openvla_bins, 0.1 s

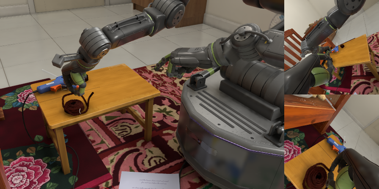R -213 -2 819, -3 85 52, -72 -38 58, 0, tips 18 34 107, 19 50 108, 7 45 63, -10 43 56, -22 42 51. L 88 -36 709, -33 72 61, 83 53 -17, 0, tips 33 -78 95, 28 -110 121, 5 -40 64, -10 -37 59, -22 -37 55. Camera 711, 2 -85 -52

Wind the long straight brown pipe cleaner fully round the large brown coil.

127 129 130 128 128 128 0 128 128 128 128 128 128 128 128 128 128 128 128 128 128 128 128 128 128 128 128 128 0 128 128 128 128 128 128 128 128 128 128 128 128 128 128 128
